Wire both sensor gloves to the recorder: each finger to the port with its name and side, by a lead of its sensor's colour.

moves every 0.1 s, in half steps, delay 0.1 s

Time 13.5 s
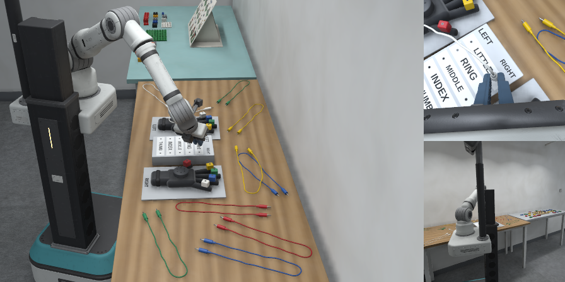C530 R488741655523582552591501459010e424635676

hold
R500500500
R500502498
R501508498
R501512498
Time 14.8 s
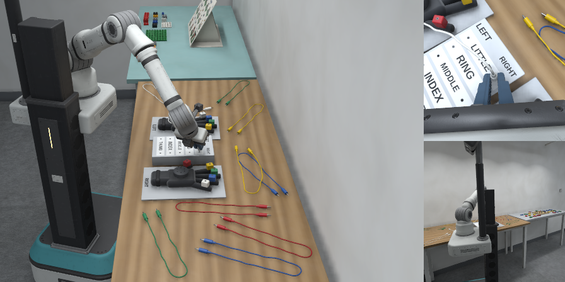C530 R489746655523582553591501460010e425638675

R500516500
R500520500
R500524500
R500526500
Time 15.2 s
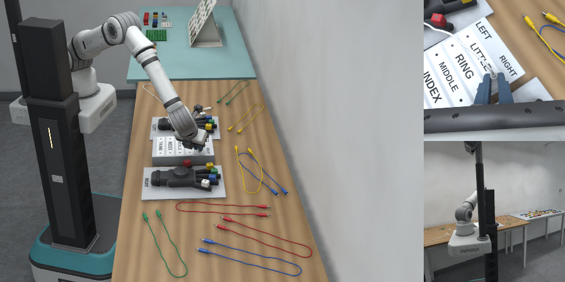C530 R489747655523581553592500460010e425639674

R500524502
R500528502
R500532502
R502500500499500502500
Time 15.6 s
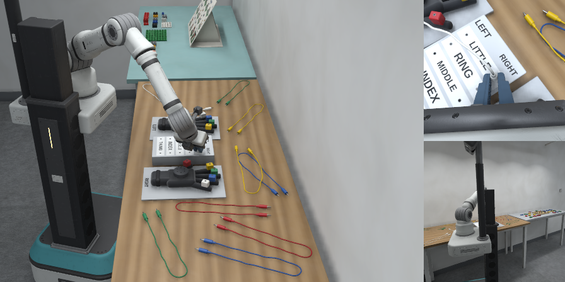C530 R488749655523581554592500460011e425640673

hold
hold
hold
hold
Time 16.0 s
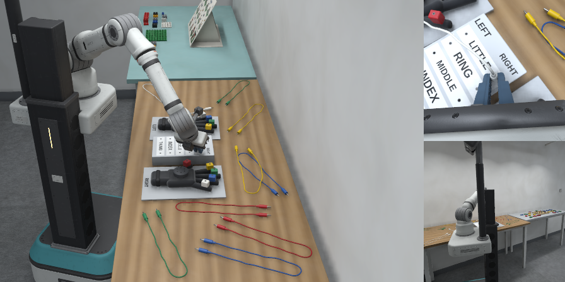C530 R488749654522582553592501460010e426640674

hold
R500496502498500500518
R500498502
hold
hold
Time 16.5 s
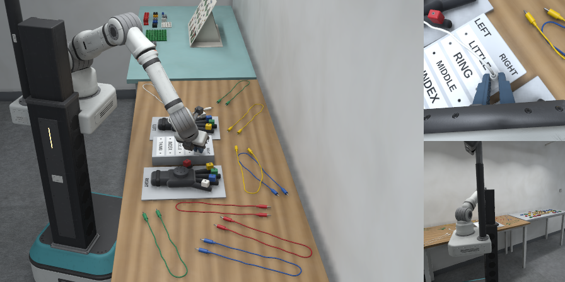C530 R489749655522582552592501460017e426640674

hold
hold
R499492494
R494474483
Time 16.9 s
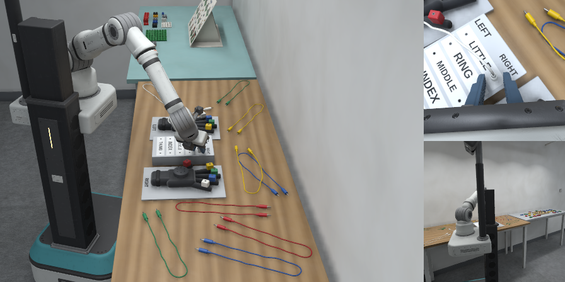C530 R489749655522582552592501460028e426640674

R486450468
R481426455
R484408448501506498500
R497390453503520495500
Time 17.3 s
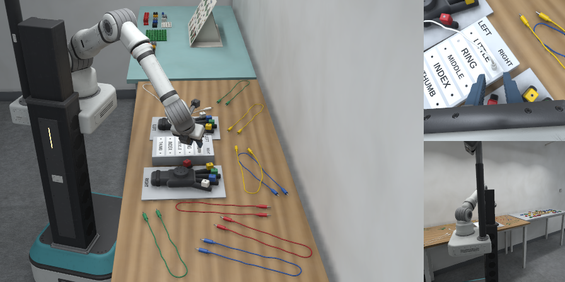C530 R486736647523582552591501459028e422636673

R523394482507530496500
R559420531516534498500
R585454573527538500500
R591480592534540506500
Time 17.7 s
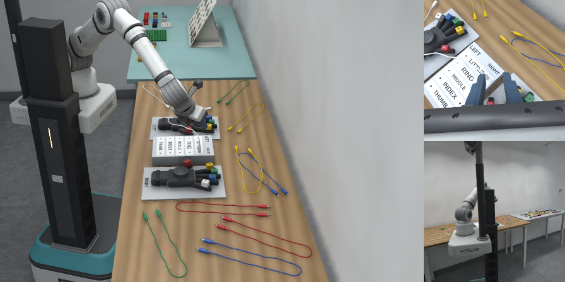C530 R493717647536577552580503440028e416628676

R588492594542542511500
R586498593544544512500
R583500589546544514500
R580500588549544517500
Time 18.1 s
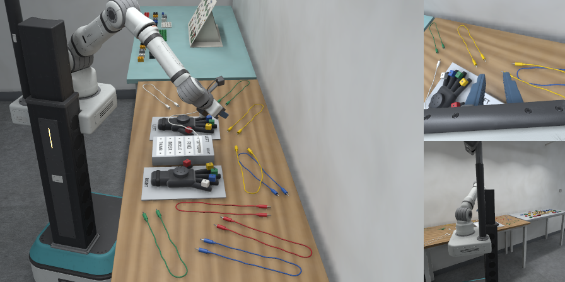C530 R513715667549564560556529423028e423628683

R577500585550542521500
R575500585553540523500
R566500587553540525500
R550502589554538528500
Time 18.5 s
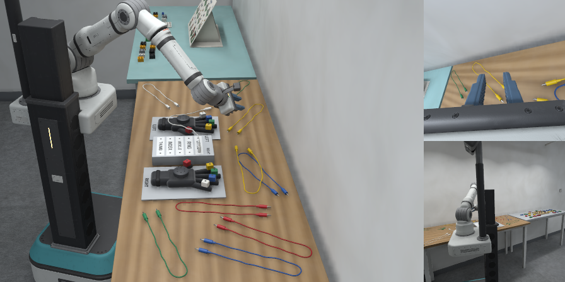C530 R529715685559548564525565428028e431631689

R530500592554536530500
R507500591553536535500
R486500588554534537500
R467502580552534539500
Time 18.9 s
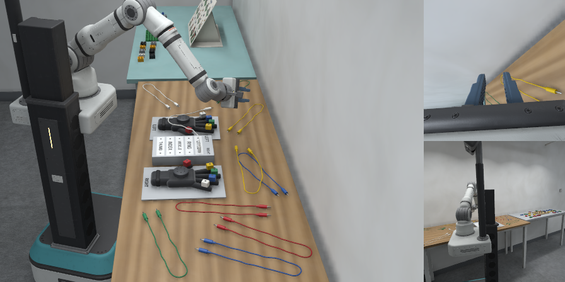C530 R535715705567538564490590458028e435630698

R453504571551534541500
R443504565551534543500
R439504564549534544500
R435504563547534542500
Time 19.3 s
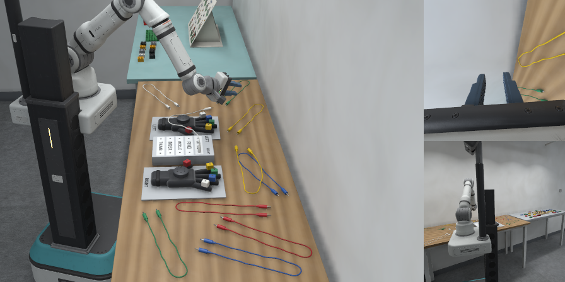C530 R525715720572535560456590501028e432621706

R431504564547534542500
R427504566547534542500
R426506571545534543500
R421510574543532543500
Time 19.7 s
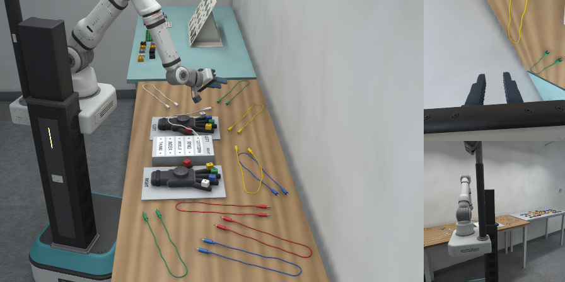C530 R510716734576538553437564544028e425612715

R419522575541530544500
R422542572537528545500
R431566564533526546500
R446592550529526547500
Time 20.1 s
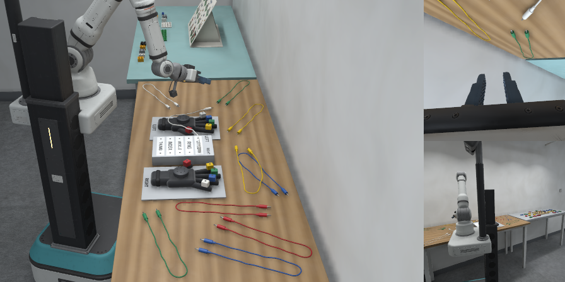C530 R493723750573547549436525572028e421607726

R464604531522522540500
R483600514511514522500
R493580506504506509500
R498556500
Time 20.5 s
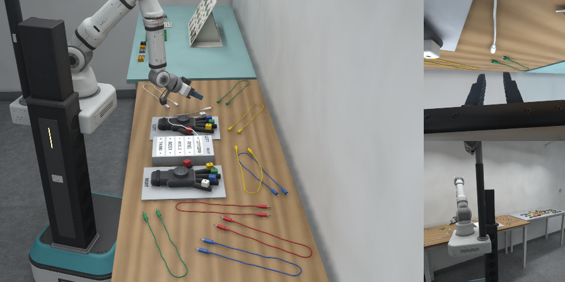C530 R487744756568557546444500583028e433616730

R500532500
R500514498
R500504500
hold
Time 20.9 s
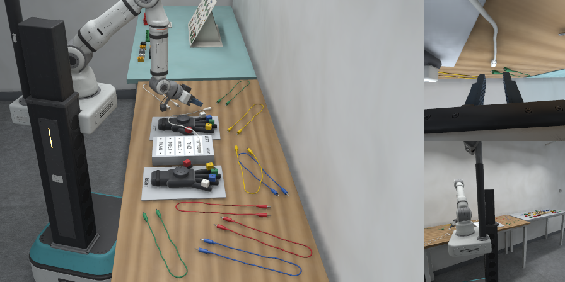C530 R487750756568557546444500583028e440623730

hold
R514510509
R529520520
R537528528
R537530528
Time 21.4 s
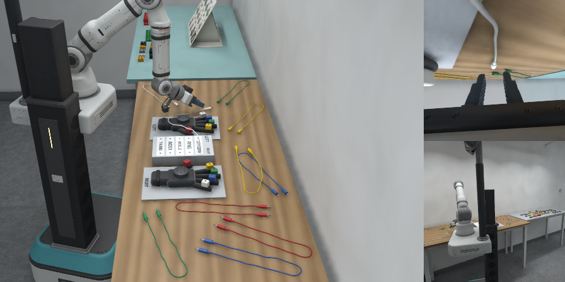C530 R490752758568557546444500583028e442626732

R529526520
R517524510
R507516504
R502508501500500498472
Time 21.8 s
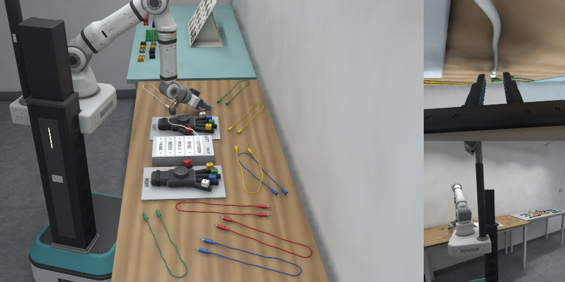C530 R496758763567558546444500583028e446632736

hold
hold
hold
hold
